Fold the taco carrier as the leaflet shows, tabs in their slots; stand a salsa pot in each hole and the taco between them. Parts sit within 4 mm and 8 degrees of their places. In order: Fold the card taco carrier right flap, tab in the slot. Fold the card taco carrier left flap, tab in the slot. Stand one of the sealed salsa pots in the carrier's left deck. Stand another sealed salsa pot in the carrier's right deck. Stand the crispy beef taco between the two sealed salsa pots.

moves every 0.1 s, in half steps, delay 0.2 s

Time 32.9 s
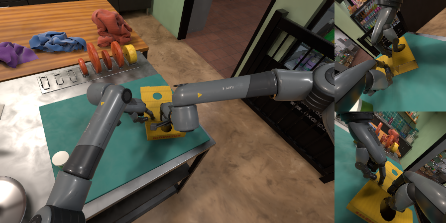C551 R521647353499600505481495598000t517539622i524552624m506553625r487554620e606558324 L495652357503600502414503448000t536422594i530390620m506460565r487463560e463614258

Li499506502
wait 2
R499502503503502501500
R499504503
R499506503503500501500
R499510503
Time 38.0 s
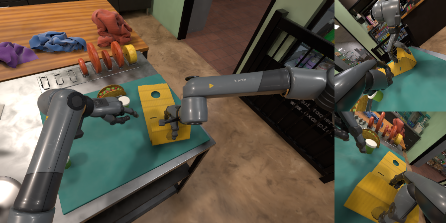C551 R527647347502599489481511597072t516501623i527589625m506589625r484589621e613558324 L480635343522597514418526448000t536422594i529391621m506460565r487463560e453617241

R501508504t501507501
Rt501505501r500498500
Rt501508501i500497500m500498500r501494500
Rt501513501i500495500m500497500
Rt501517500i499493500m500496499
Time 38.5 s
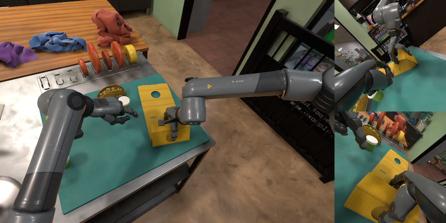C551 R528649347503599487481513597072t517500624i527588625m506589625r484587621e613559324 L480635343522597514418526448000t536422594i529391621m506460565r487463560e453617241

R500502500t500513500
Ri500496500m500496500r500498500
Rt500502500r500495500
Ri500499500r500496500 L507504510497498502500
R500498500t500495500i500504500m500503500r500502500 L531514537492492510500
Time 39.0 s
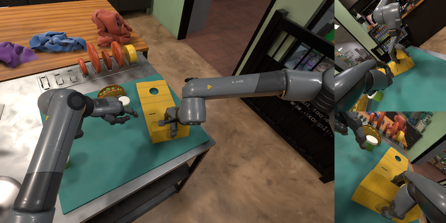C551 R528649347503599487481513597051t517515624i527581625m506583624r484581621e613559324 L480635343522597514418526448000t536422594i529391621m506460565r487463560e453617241

R501496502t500489500i501510500m500508500r499511500 L555524562487488516500
R501496502t500486500i501512500m500511500r499514500 L565526574486484519500
R501496502t500487499i501509500 L565528574486484519500
R500494500t500491499 L562530569486484519500
R499488498503500501500t500497500 L550534558490486517500
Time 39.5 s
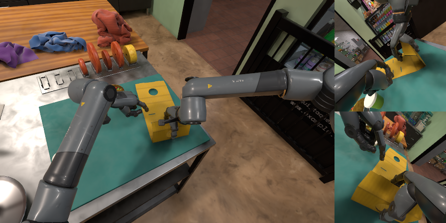C551 R528648347503599487481513597075t517501624i528592625m506593625r483593621e613559324 L492641359508600505422509438000t536422594i529391621m506460565r487463560e461613257

R499472496509500503500t500501500 L530542533
R503454491515500504500t500502500 L512546511499498503500
R508442480518498505500 L502540499
R513436469521494505500 L499528498
R520434459519492504500 L499520498
